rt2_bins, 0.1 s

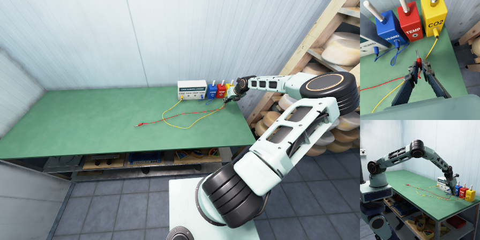R 649 -269 85, 46 1 -89, -1 -100 -2, 13. Base. Head -4 52. Camera -5 130 716, 61 -4 -79, -7 -100 0

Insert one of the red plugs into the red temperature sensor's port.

0 135 128 123 128 128 128 255 128 128 128 128 128
